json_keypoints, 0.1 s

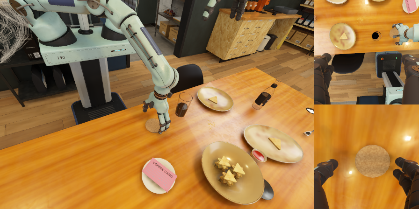R 636 137 793, -8 -1 -100, 99 13 -8, 130, tips 0 -77 176, 15 75 178, -15 75 178. L 611 404 1268, 0 0 -100, 0 -100 0, 152, tips 0 92 177, 15 -91 178, -15 -91 178. Camera 1024 -175 1383, -56 45 -69, 52 84 13
{"right": {"points": [644.9, 138.1, 912.6, 561.6, 126.7, 798.8, 709.6, 146.9, 787.2], "thumb": [0.0, -77.3, 176.4], "index": [15.2, 75.1, 178.1], "middle": [-15.2, 75.1, 178.4]}, "left": {"points": [611.1, 404.3, 1388.1, 611.0, 318.2, 1268.1, 611.2, 490.5, 1268.1], "thumb": [0.0, 92.0, 176.6], "index": [15.2, -90.6, 178.0], "middle": [-15.2, -90.6, 178.0]}}

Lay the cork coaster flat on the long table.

{"right": {"points": [642.6, 136.8, 900.4, 559.1, 125.3, 786.7, 707.6, 145.5, 774.9], "thumb": [0.0, -77.6, 176.4], "index": [15.2, 76.0, 177.9], "middle": [-15.2, 75.1, 178.3]}, "left": {"points": [611.3, 404.4, 1388.0, 611.3, 318.2, 1268.0, 611.4, 490.5, 1268.0]}}
